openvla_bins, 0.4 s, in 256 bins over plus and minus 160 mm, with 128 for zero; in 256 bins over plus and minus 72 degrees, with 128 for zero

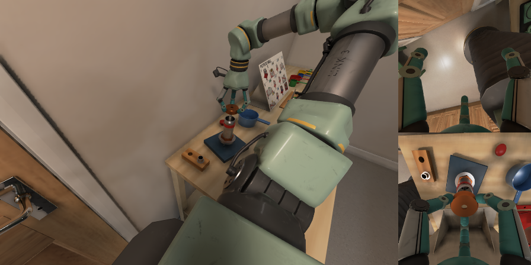R 132 -102 611, 0 76 65, 95 -21 24, 48, tips 0 -33 146, 27 16 146, -28 16 146. L -294 292 166, 0 76 66, 52 -56 64, 142, tips 0 82 147, 71 -41 147, -71 -41 147. Base. Head -59 41. Camera 551, 0 -75 -66

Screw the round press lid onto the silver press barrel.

128 134 133 128 128 128 60 128 128 128 128 128 128 128 128 128 128 128 128 128 128 128 255 128 128 128 128 128 128 128 128 128 128 128 128 128 128
